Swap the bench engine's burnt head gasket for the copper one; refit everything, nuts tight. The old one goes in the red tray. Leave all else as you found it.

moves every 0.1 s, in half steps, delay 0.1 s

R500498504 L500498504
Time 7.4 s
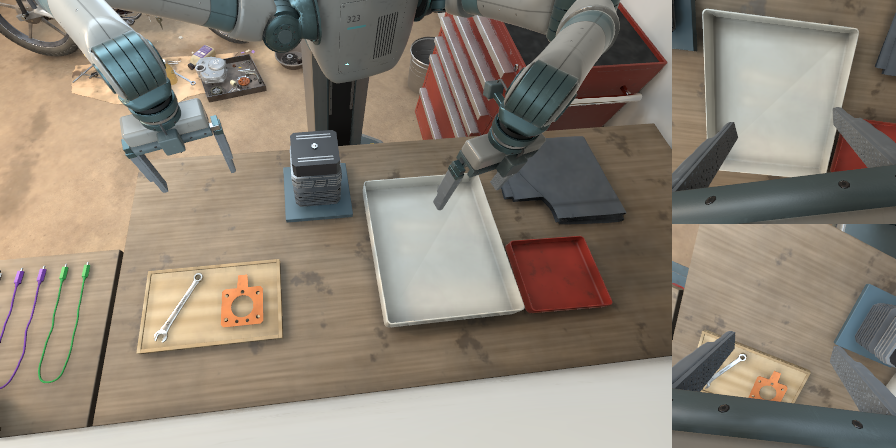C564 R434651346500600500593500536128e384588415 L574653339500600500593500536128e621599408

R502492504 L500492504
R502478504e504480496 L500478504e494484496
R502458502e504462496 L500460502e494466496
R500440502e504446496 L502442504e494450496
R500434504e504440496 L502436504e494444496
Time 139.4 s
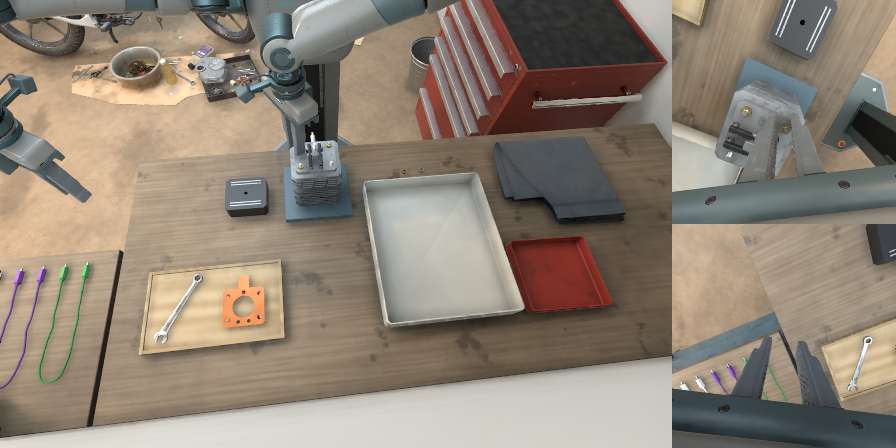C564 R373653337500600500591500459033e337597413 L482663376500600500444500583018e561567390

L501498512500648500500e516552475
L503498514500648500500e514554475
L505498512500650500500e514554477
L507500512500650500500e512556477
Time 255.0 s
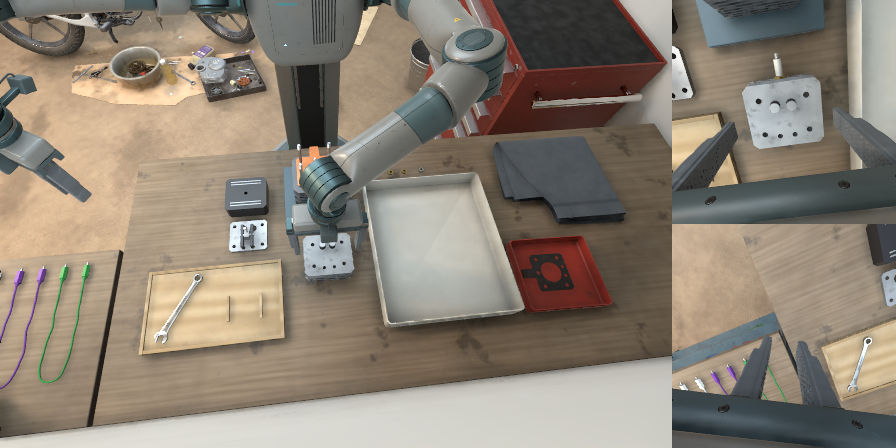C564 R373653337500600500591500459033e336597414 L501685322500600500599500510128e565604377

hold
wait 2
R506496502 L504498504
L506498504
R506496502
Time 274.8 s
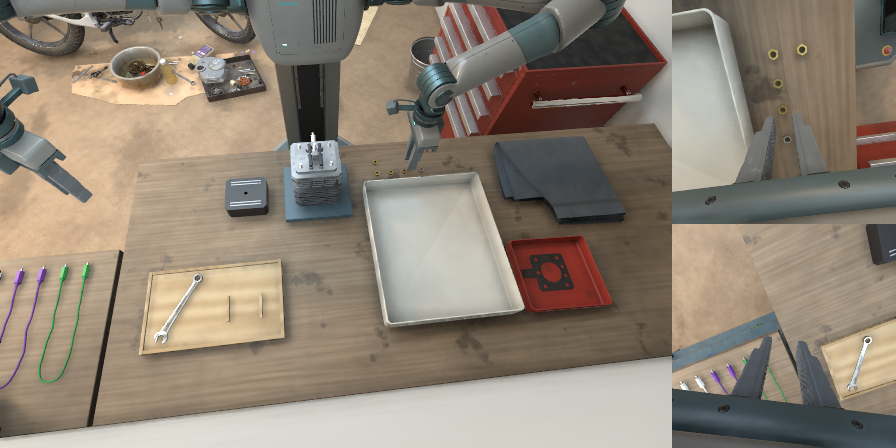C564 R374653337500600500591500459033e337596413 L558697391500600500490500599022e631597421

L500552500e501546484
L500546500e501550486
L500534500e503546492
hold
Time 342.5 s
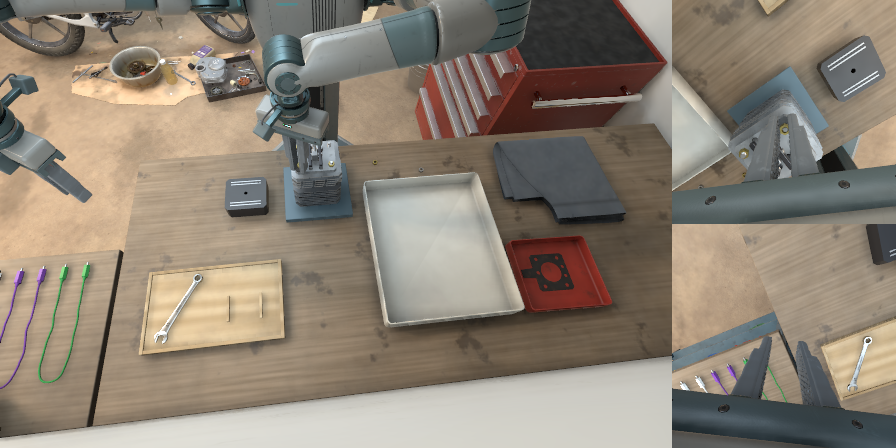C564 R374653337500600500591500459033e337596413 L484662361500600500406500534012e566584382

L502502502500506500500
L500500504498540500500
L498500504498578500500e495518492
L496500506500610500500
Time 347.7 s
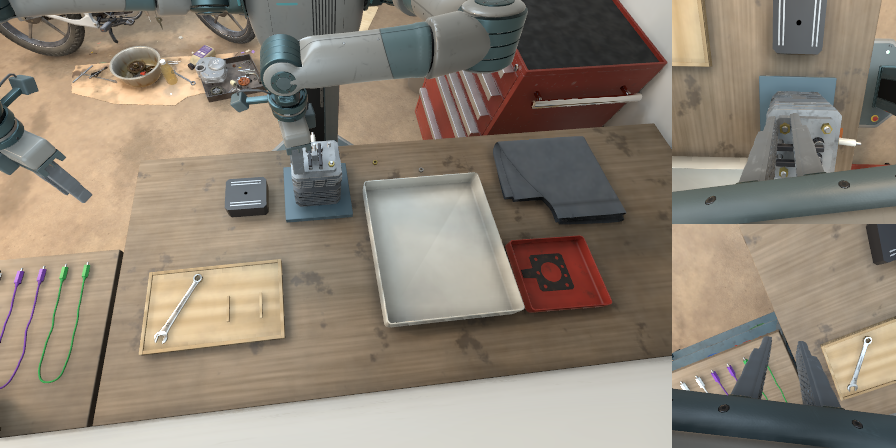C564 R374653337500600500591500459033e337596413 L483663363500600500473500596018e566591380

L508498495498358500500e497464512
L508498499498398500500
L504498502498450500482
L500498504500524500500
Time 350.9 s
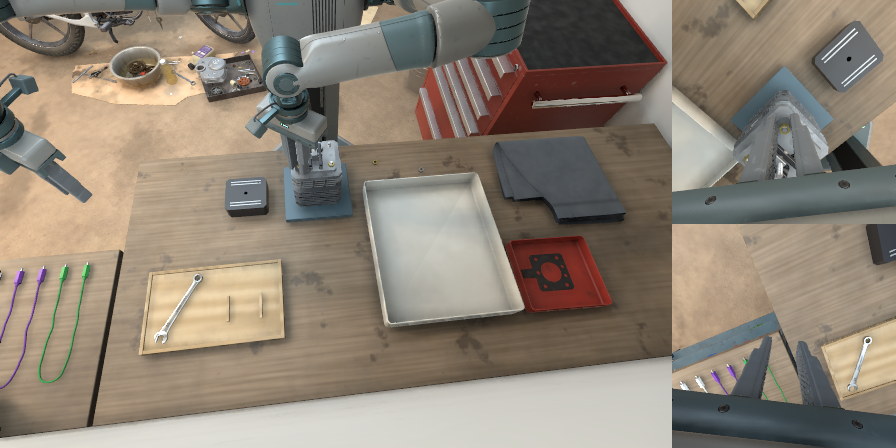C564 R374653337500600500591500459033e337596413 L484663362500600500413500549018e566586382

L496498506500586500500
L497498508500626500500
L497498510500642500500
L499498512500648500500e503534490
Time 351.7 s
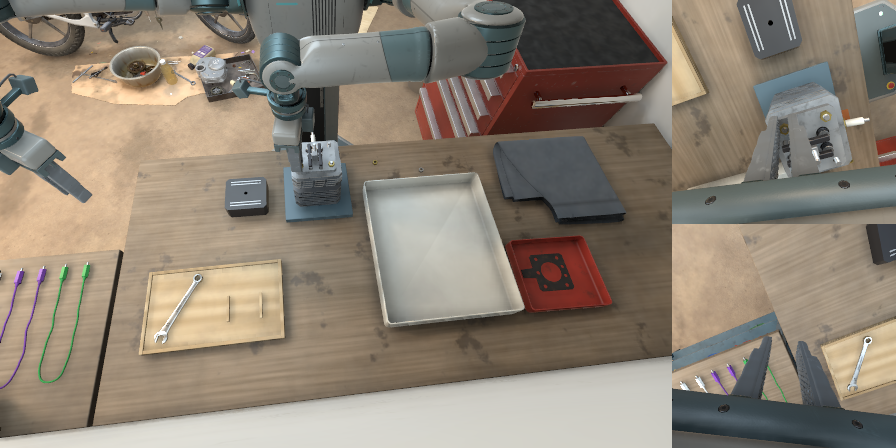C564 R374653337500600500591500459033e337596413 L483663363500600500506500600012e566594379

L507498512500642500500
L507498508500602500500
L504498506502550500510
L500498502502476500506e494492500
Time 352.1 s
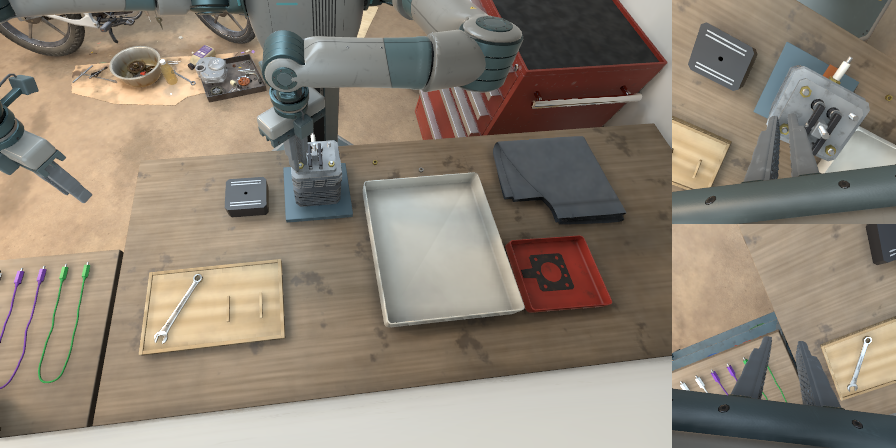C564 R374653337500600500591500459033e337596413 L484663365500600499577501564012e568599378

L498498500500416500500
L498498496500374500500
L498498494500358500500
L499500492500352500500
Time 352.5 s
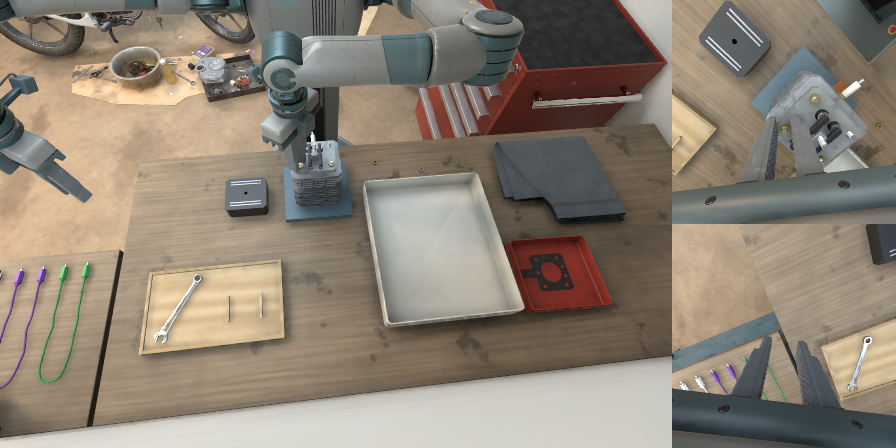C564 R374653337500600500591500459033e337596413 L483663364500600500553500585018e567597379

L501498492500350500500e493466509
L504498494500350500500
L506498494498350500500
L508498495498350500500
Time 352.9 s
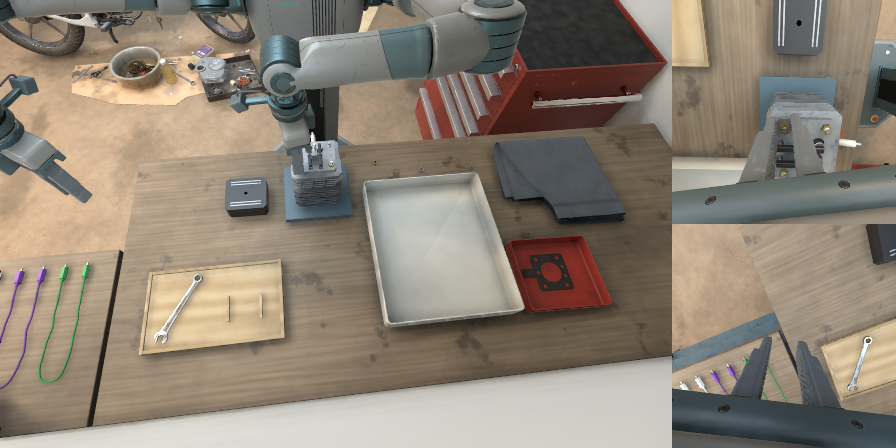C564 R374653337500600500591500459033e337596413 L483663362500600500463500593018e566592380

L508498495498358502500
L508498497500396502500
L504498500500450502482
L502498504500524500500
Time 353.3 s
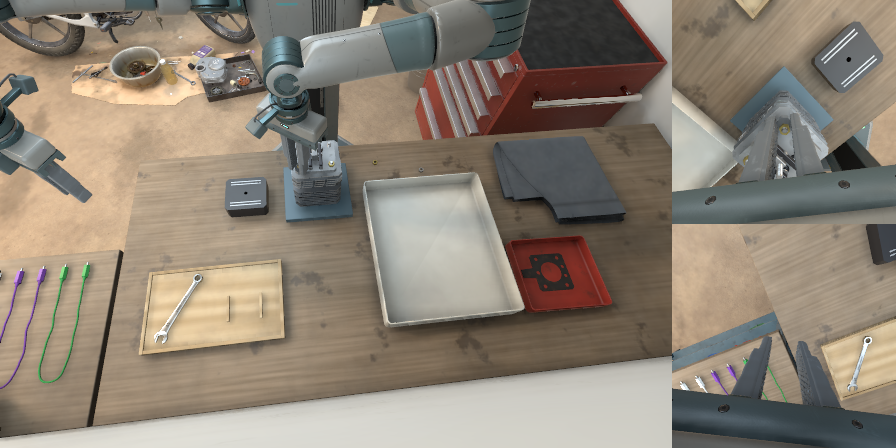C564 R374653337500600500591500459033e337596413 L484663361500600500411500545015e566587382

L498498506500586500500
L497498508500626500500e495530488
L497498510500642500500
L497498512500648500500
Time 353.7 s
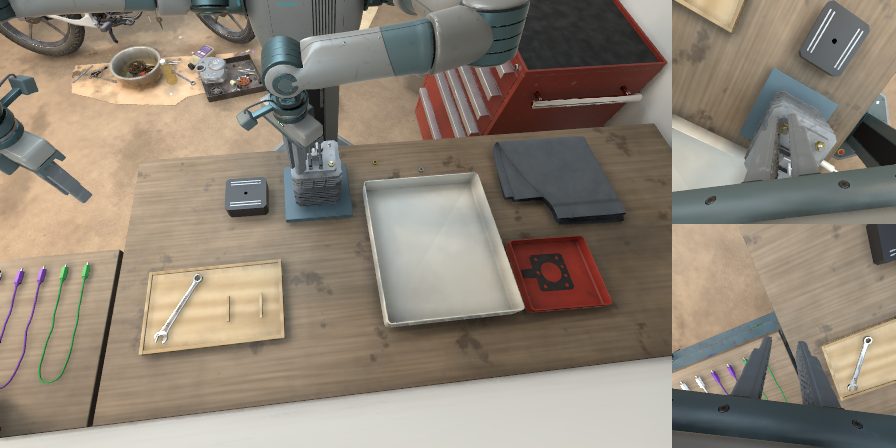C564 R373653337500600500591500459033e337596413 L483663362500600500438500579012e566589381

L499498512500648500500
L501498512500650500500
L503498512500650500500
L505498512500650500500e506530494
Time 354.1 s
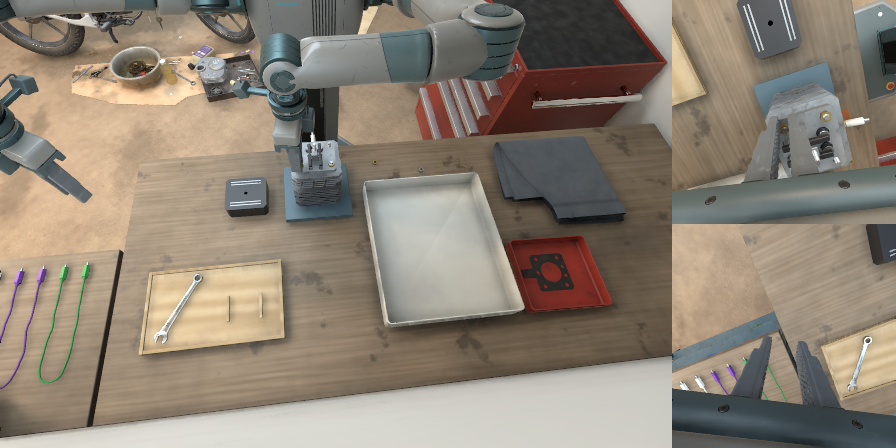C564 R374653337500600500591500459033e337596413 L483663364500600500517500599012e567594379

L507498512500642500500
L507498508500602500500
L504498506500558500500
hold
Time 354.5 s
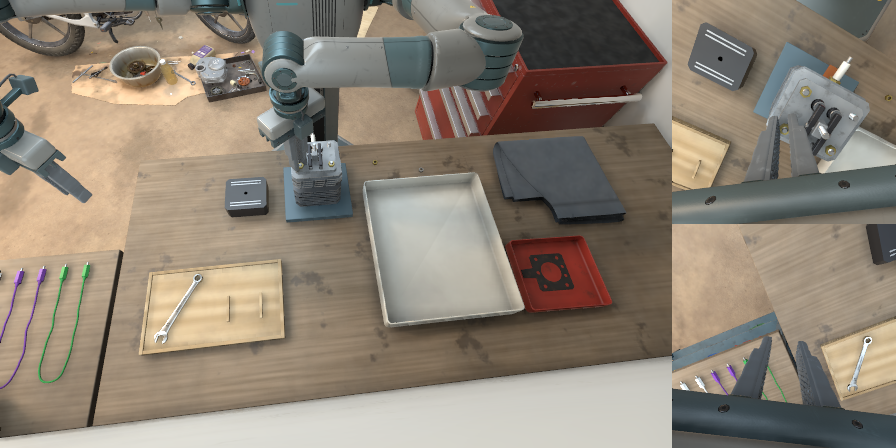C564 R374653337500600500591500459033e337596413 L483663365500600500574500567012e568599378

hold
hold
hold
L500498500500454500510
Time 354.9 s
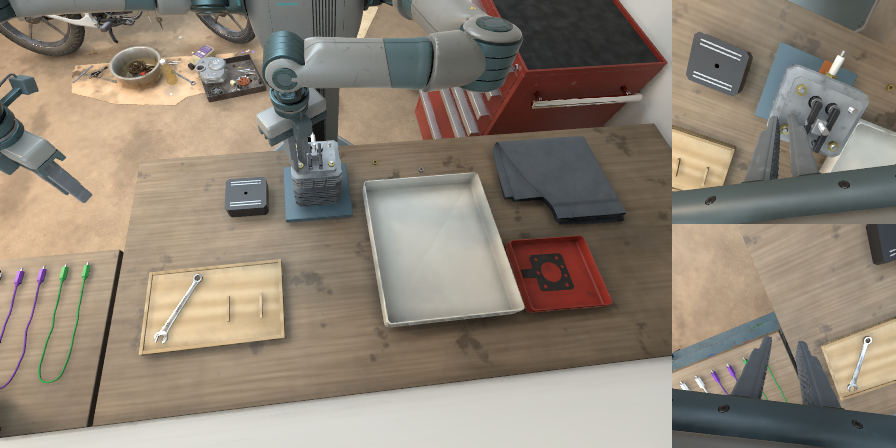C564 R374653337500600500591500459033e337596413 L484663365500600500581500559012e568599378

L498498498500406500506
L498498498500370500500
L500498496500356500500e492468507
L500498494500352500500
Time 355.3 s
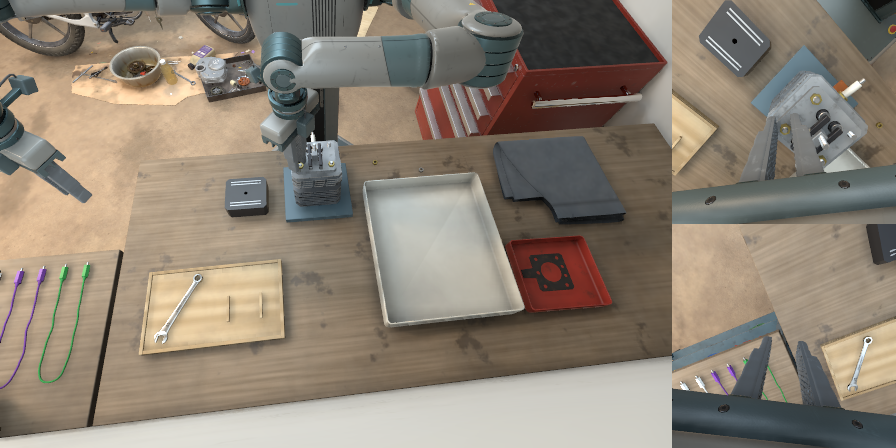C564 R374653337500600500591500459033e337596413 L483663364500600500544500590018e567597378

L501498492500350500500
L503498492500350502500
L505498492498350502500
L508498495498350500500
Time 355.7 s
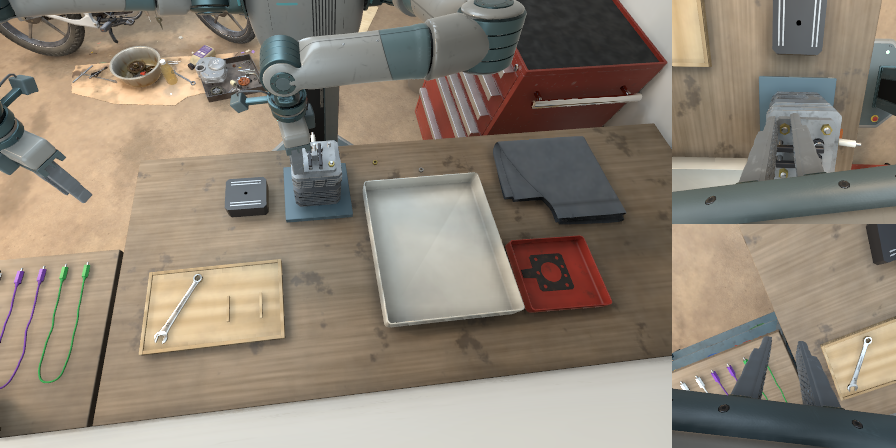C564 R373653337500600500591500459033e337596413 L483663362500600500463500593018e566592380

L508498497500358500500
L506498500500396500500e495474508
L504498500500450500482
L500498502500524500500
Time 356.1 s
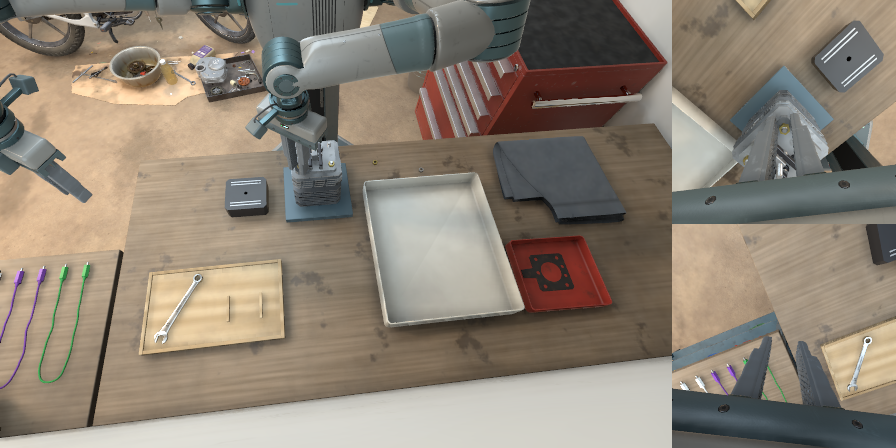C564 R374653337500600500591500459033e337596413 L484663362500600500411500545018e566587381

L498498506500586500500
L497498508500626500500
L497500510500642500500
L497498510500646500500e499534488
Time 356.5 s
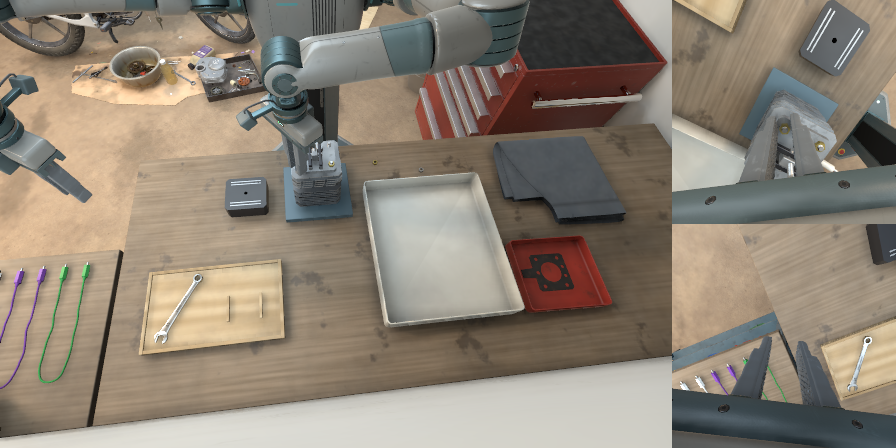C564 R374653337500600500591500459033e337596413 L483663362500600500439500579015e566589381

L499500512500648500500e501534490
L501500512500650500500e503530492
L503500512500650500500
L505500512500650500500
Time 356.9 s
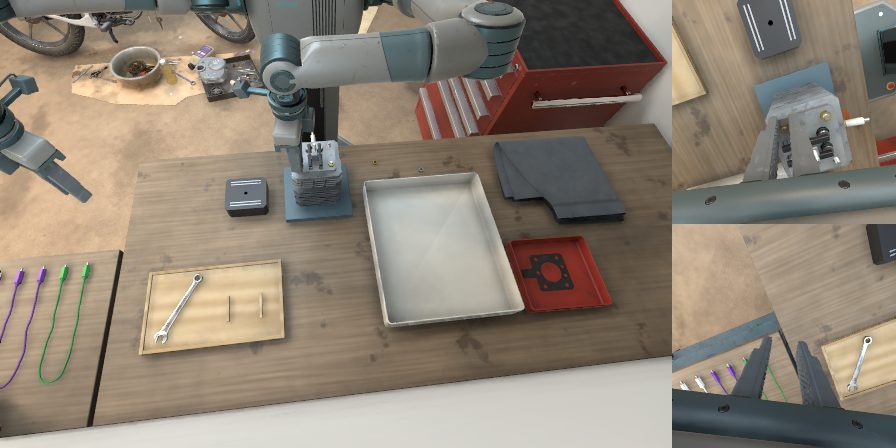C564 R374653337500600500591500459033e337596413 L483663363500600500506500600013e566594379

L507500512500642500500
L507500510500604500500
L504500506500550500510
L500500502500476500504
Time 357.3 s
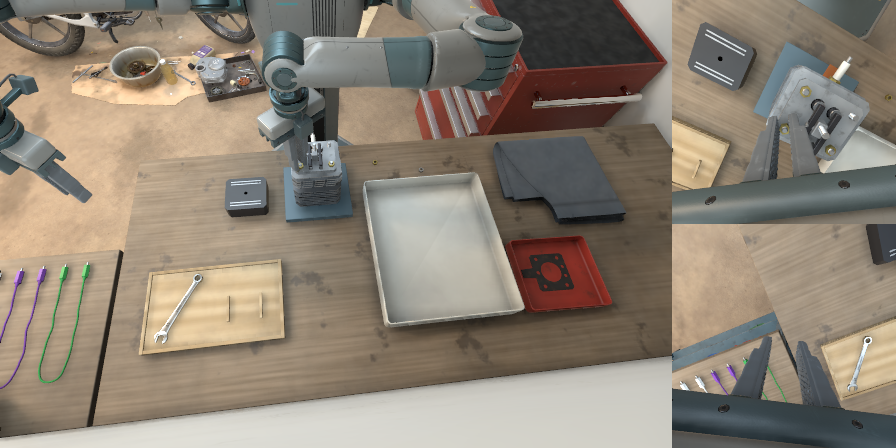C564 R374653337500600500591500459033e337596413 L484663365500600499577500563013e568599378

L500500500502414500500
L500498498502374500500
L500496494500356500500e492468507
L499498492500352500500
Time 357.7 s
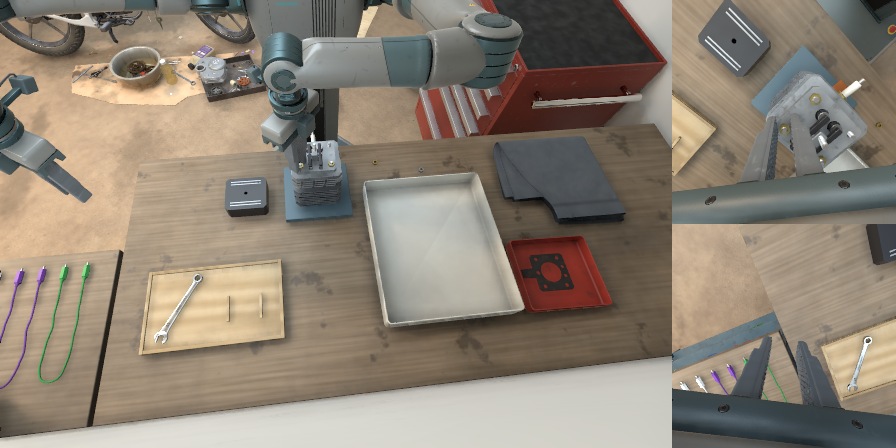C564 R374653337500600500591500459033e337596413 L483663364500600500544500590017e567598378

L501498492498350500500
L502498494498350500500
L506498494498350500500
L508498495500350502500e497466510
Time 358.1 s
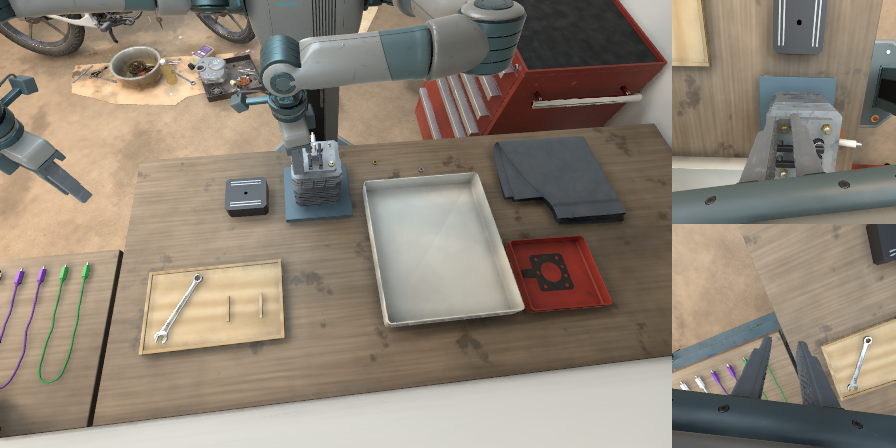C564 R374653337500600500591500459033e337596413 L483663363501600500462500593017e566592380

L508498495500358502500
L508496497500398502500
L504498500500450500482
L500498504500524500500
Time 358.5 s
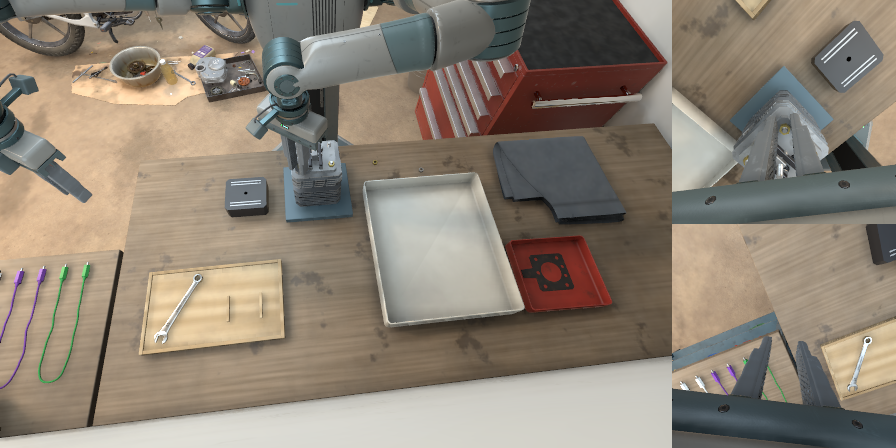C564 R374653337500600500591500459033e337596413 L484663362500600500413500549017e566587381

L498500506498584500500
L497500508498626500500
L497500510500642500500
L499500512500648500500
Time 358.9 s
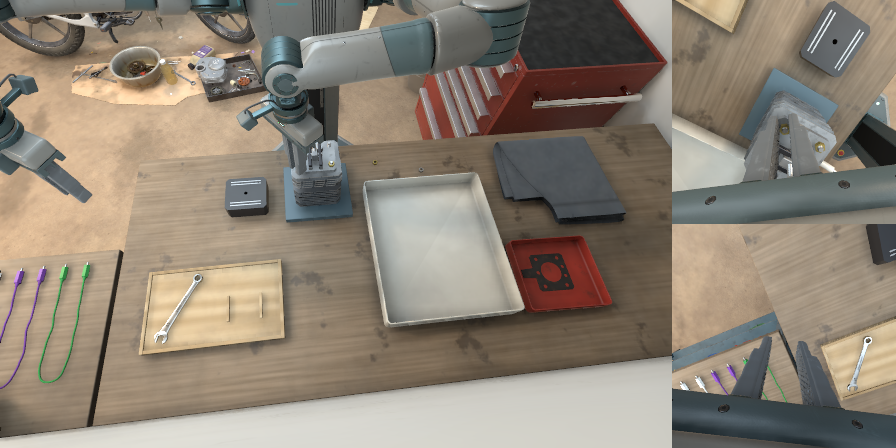C564 R374653337500600500591500459033e337596413 L483663362500600500430500572013e566589381

L501500512500650500500e497532490
L503500514500650500500
L505500512500650500500
L507500512500650500500
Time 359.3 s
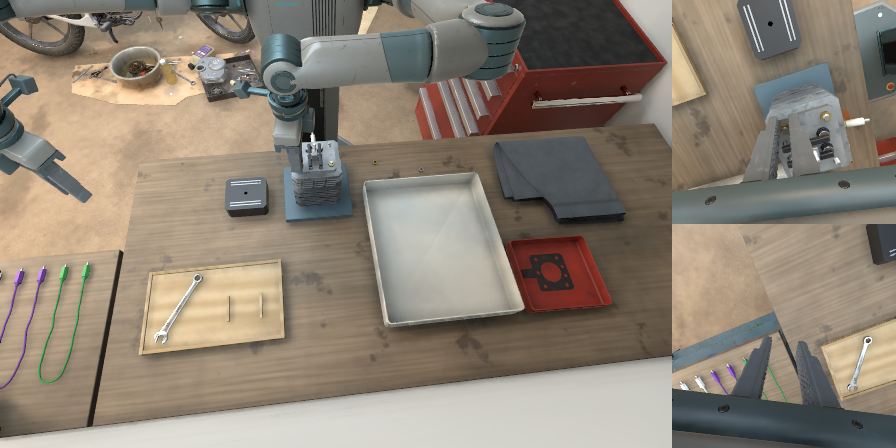C564 R373653337500600500591500459033e337596413 L483663364500600500517500599013e567594379

L507500512500642500500
L507500508500602500500
L504500506500558500500
hold
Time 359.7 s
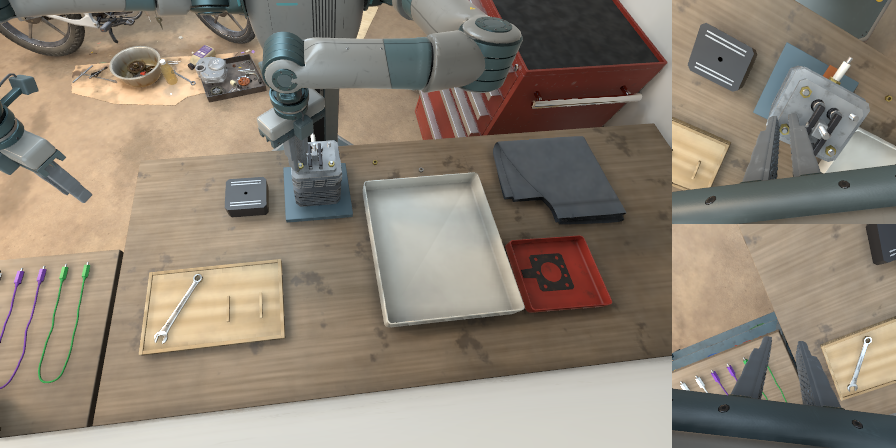C564 R374653337500600500591500459033e337596413 L483663365500600500577500564013e568599378

hold
hold
hold
L500498500500454500510
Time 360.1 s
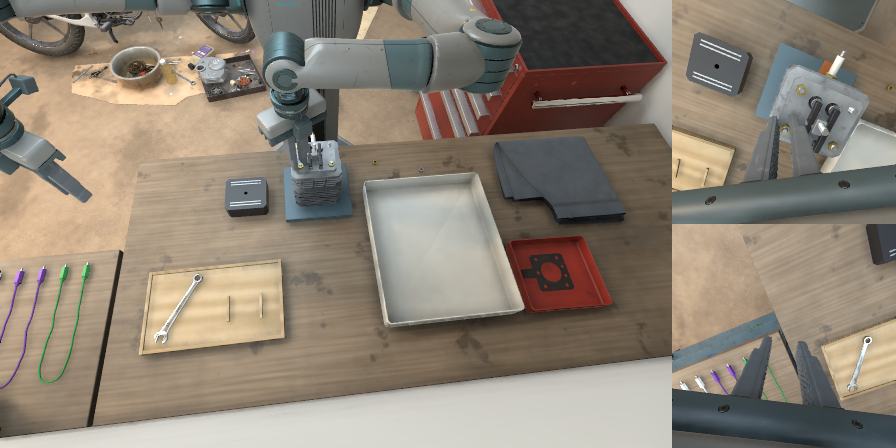C564 R374653337500600500591500459033e337596413 L484663365500600500581500559013e568600378

L498498498500408500504
L500498498500370500500e490472505
L500496496500356500500
L500498494500352500500
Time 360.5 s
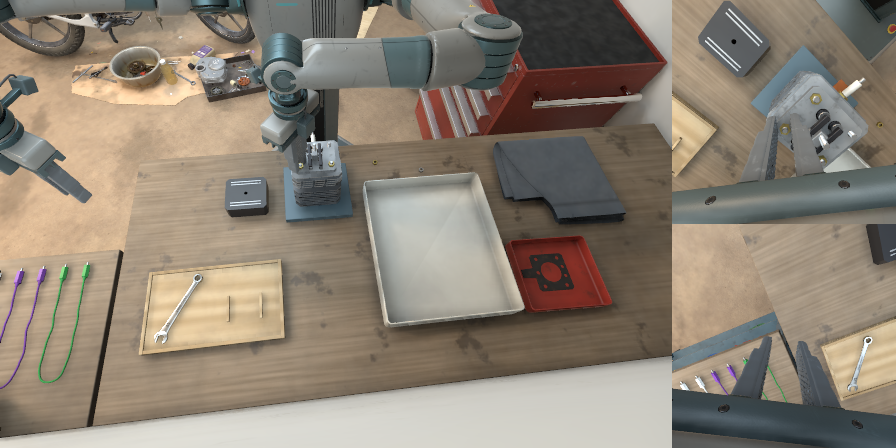C564 R374653337500600500591500459033e337596413 L483663364500600500544500590017e567598378

L499498492500352500500
L501500492500352500500
L506498494498360500500e497468508
L506498496498398500500
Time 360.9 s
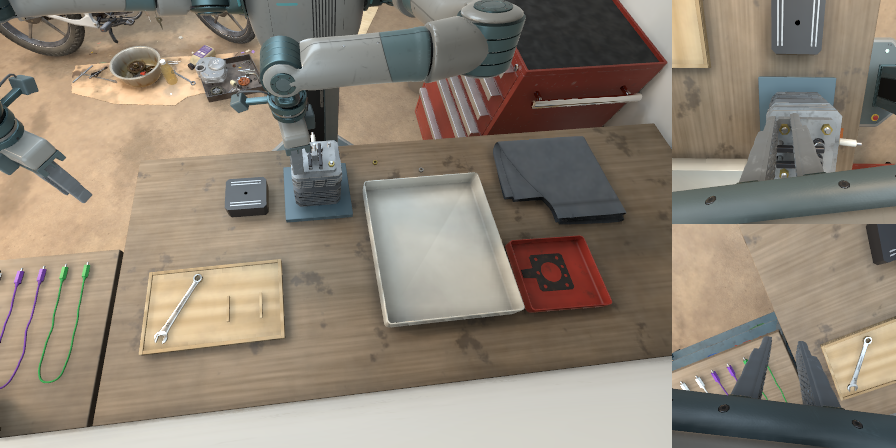C564 R374653337500600500591500459033e337596413 L483663362500600500464500593017e566593379

L504498500498450500482
L500498504500522500500
L499498508500584500500
L499498510500624500500
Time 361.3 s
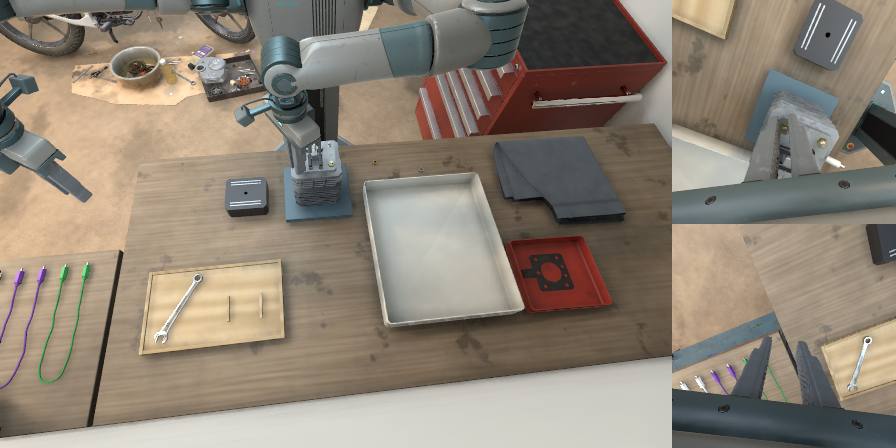C564 R374653337500600500591500459033e337596413 L483663362500600500439500579012e566590380

L499498512500642500500
L501498512500646500500e501532492
L503498512500648500500e506530494
L505498512500648500500e504528494
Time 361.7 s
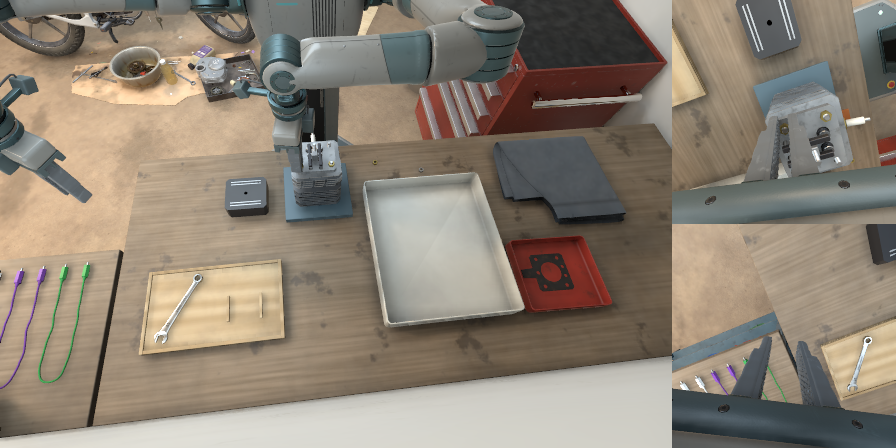C564 R374653337500600500591500459033e337596413 L483663363500600500507500600012e566595379

L507498512500640500500
L507498508500602500500
L504498506500550500510
L500498502502476500506
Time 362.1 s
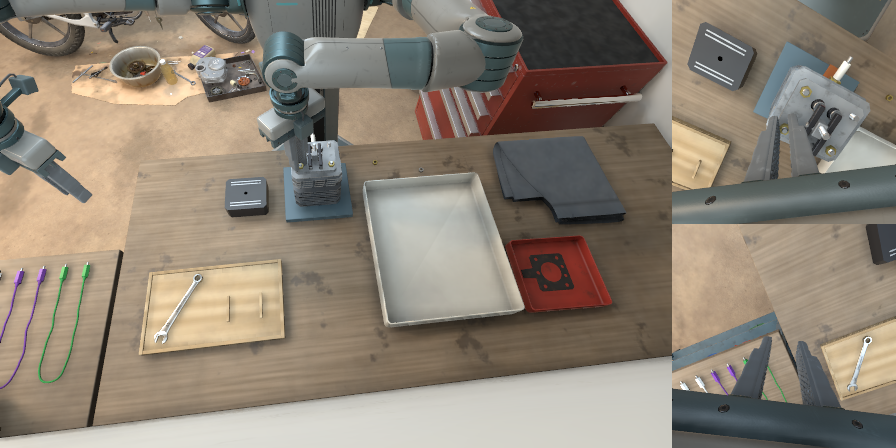C564 R374653337500600500591500459033e337596413 L484663365500600499577501563012e568599378

L498498500502414500500
L498498496500374500500
L500498494500358500500e490472505
L500498494500352500500
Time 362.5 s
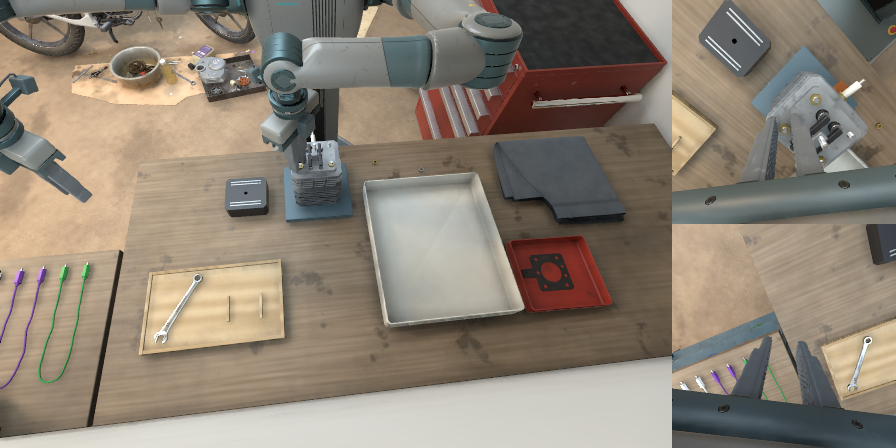C564 R374653337500600500591500459033e337596413 L483663364500600500543500590018e567598378

L501498492500350500500
L504498494500350500500
L506498494498350500500e499466510
L508498493498350500500
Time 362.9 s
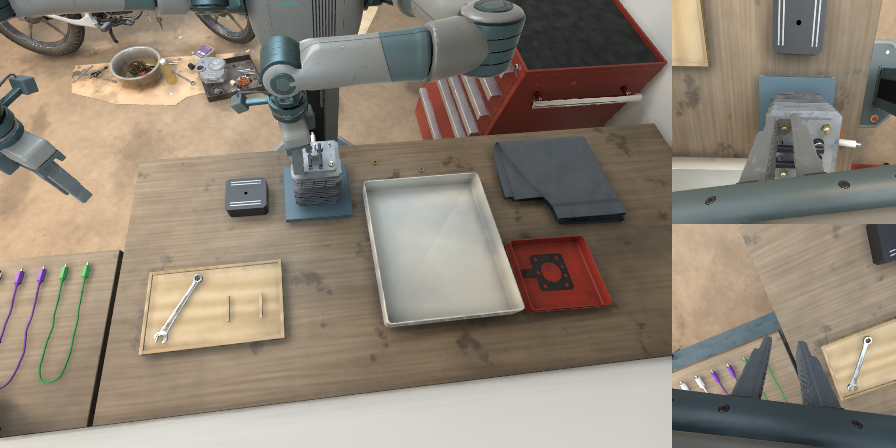C564 R374653337500600500591500459033e337596413 L483663363500600500463500593018e566593379

L508498495498358500500
L506498498500398502500
L504498500500450502482
L502498504500524500500
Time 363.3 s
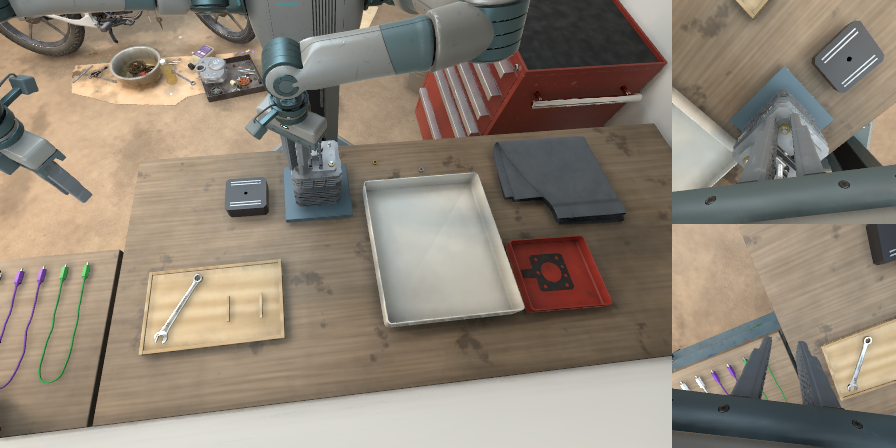C564 R374653337500600500591500459033e337596413 L484663362500600500413500549018e566588381

L498498506500584500500
L497498510500626500500e497528490
L497498510500642500500
L499498512500648500500
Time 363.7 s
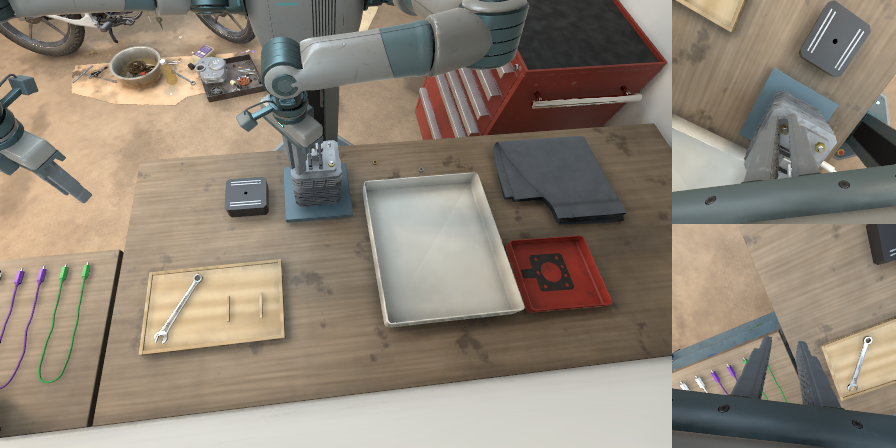C564 R373653337500600500591500459033e337596413 L483663362500600500431500572012e566590380

L501498512500650500500
L503498514500650500500
L505498512500650500500
L507498512500650500500
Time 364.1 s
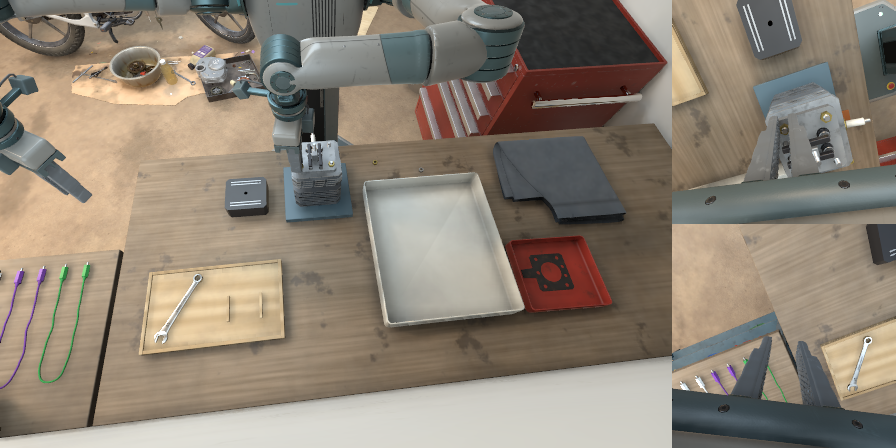C564 R373653337500600500591500459033e337596413 L483663364500600500517500599012e567595379

L507498512500642500500e502528494
L507498508500602500500
L504498506500558500500
hold
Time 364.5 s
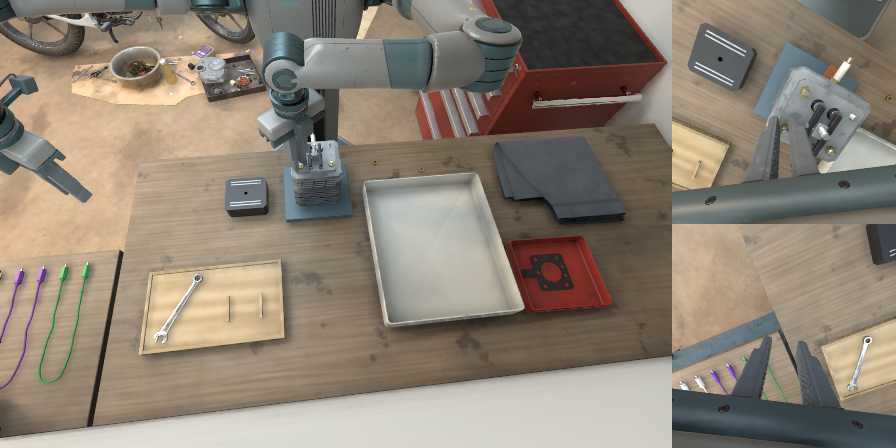C564 R374653337500600500591500459033e337596413 L483664365500600500577500563012e568600378

hold
hold
hold
L500498500500460500510
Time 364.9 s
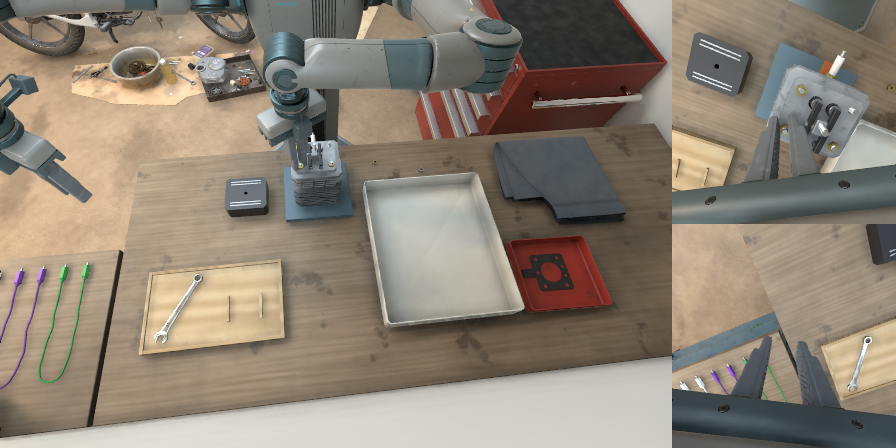C564 R374653337500600500591500459033e337596413 L484664365500600500581500559012e568600378

L500498498500422500506
L500498498500390500500
L500498498500380500500
L498498496500376500500e492474505
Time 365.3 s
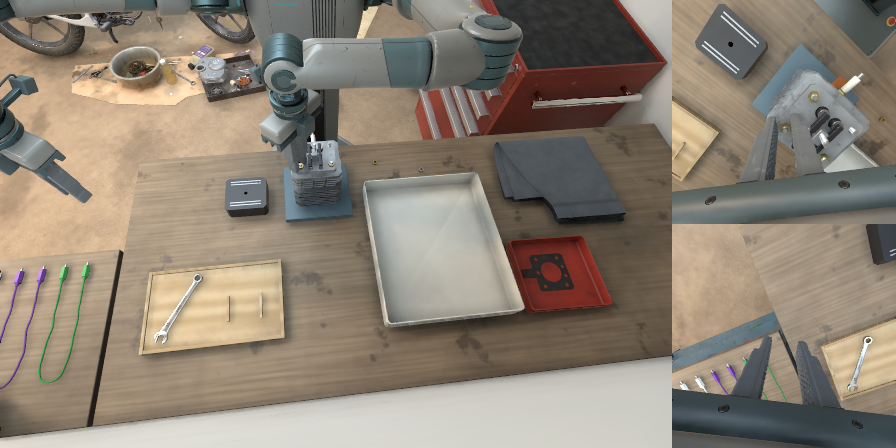C564 R374653337500600500591500459033e337596413 L483663364500600500551500586018e567598378

L500498496500382500500
L500498496500414500500
L500498500500458500482
L502498504500522500500
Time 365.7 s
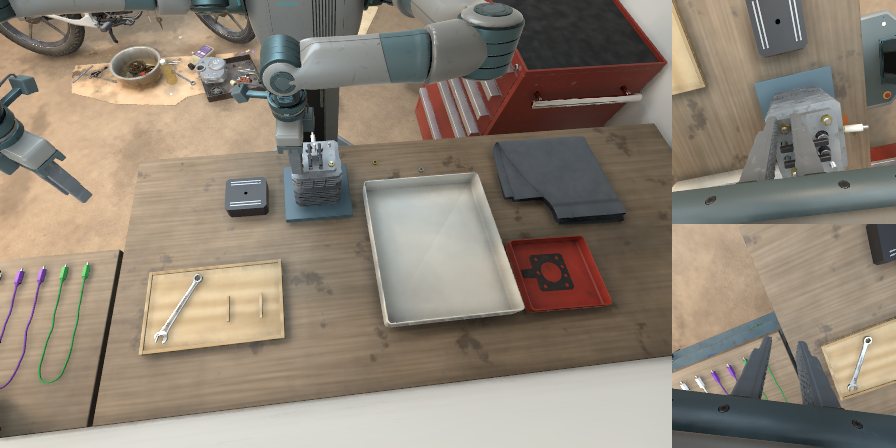C564 R374653337500600500591500459033e337596413 L483664363500600500494500600018e566594379

L503498508500576500500
L505498510500612500500
L505498512500628500500
L507498510500632500500
